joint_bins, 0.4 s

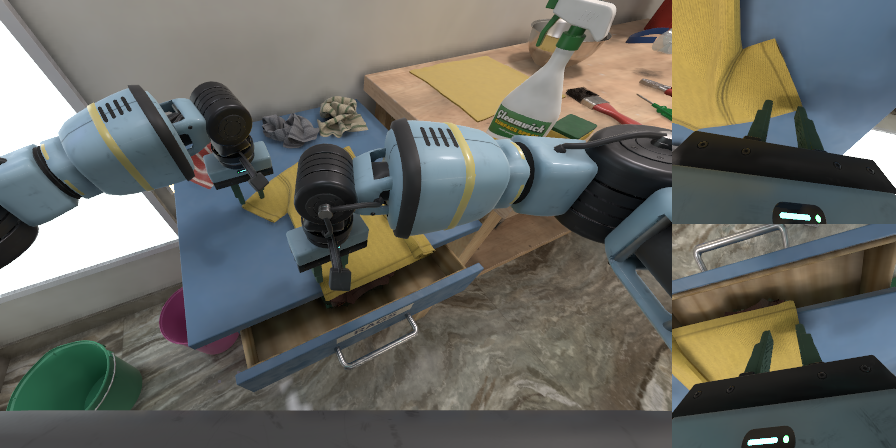R joints 117 13 -94 103 -95 86 -114, 429 11 151, 0 0 -100, -41 91 0, 33. L joints 111 31 -82 84 72 -89 77, 613 188 154, 15 7 -99, -42 91 0, 32. Torso joints 354. Base. Head 0 52. Camera 207 0 569, 62 0 -79, 0 -100 0

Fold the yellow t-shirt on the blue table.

125 128 125 127 124 125 127 76 125 127 127 126 126 131 127 74 128 128 128 128 128 128
